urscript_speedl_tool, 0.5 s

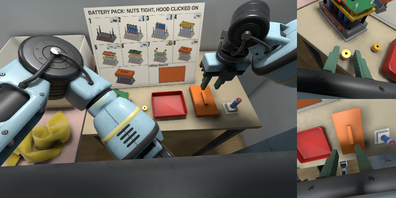R 209 369 288, 0 100 1, 100 0 6, 36. L -57 474 189, -42 57 71, 86 0 51, 31. Base. Head -3 58. Camera 1295, 0 84 54, 100 0 0

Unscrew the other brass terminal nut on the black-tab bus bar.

speedl(in_tool([0.000, 0.000, 0.000, 0.00, 0.00, 0.00]), a=5) # right
rq_move(171) # right
speedl(in_tool([0.083, -0.001, -0.044, -0.10, -0.39, 0.59]), a=5) # left
rq_move(182) # left
set_base([0.000, 0.000, 0.000])
set_head([0.00, 0.00])
